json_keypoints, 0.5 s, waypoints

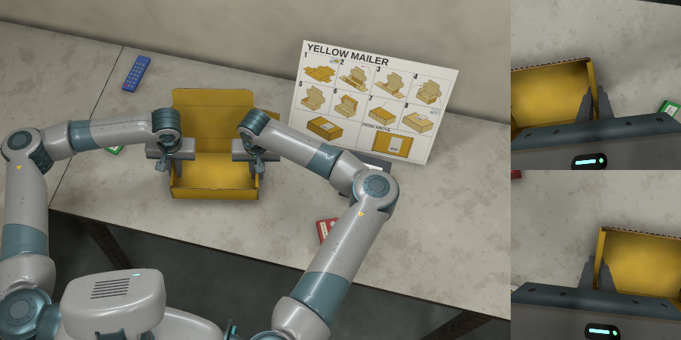R 626 -122 15, 1 -3 -100, -15 99 -3, 10. L 588 111 21, 0 4 -100, -15 99 4, 11. Base. Camera -73 -227 1396, 46 7 -89, 17 -99 1
{"right": {"points": [625.2, -118.3, 135.1, 628.6, -137.4, 15.7, 623.9, -107.3, 14.6]}, "left": {"points": [587.9, 106.1, 141.1, 585.9, 126.2, 21.8, 590.6, 95.8, 20.6]}, "base": [0.0, 0.0, 0.000]}

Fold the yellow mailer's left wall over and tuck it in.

{"right": {"points": [626.7, -121.0, 165.7, 630.6, -147.8, 45.8, 622.4, -95.0, 45.6]}, "left": {"points": [588.8, 103.6, 132.5, 585.9, 125.8, 13.8, 590.0, 98.6, 11.8]}, "base": [-0.1, -0.1, -0.001]}
